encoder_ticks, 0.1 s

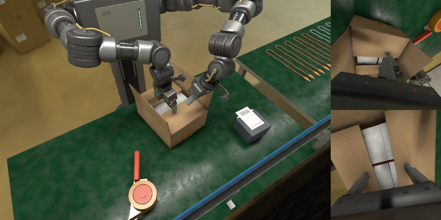R joints 103 -9 -108 89 -64 14 84, 459 81 144, -2 10 -99, 96 28 1, 100. L joints 109 30 -113 92 -56 36 -1, 539 151 217, -19 -42 -89, 37 -86 34, 0. Torso joints 716. Base. Camera 1019 -124 875, -57 20 -79, 35 94 -2
3222,1946,817,3063,1322,2204,2999,100,3283,2393,758,3095,1416,2462,2041,0,716,0,0,2048

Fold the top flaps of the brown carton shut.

3220,1946,816,3064,1323,2201,3001,100,3327,2501,770,3174,1400,2467,2028,0,716,0,0,2048
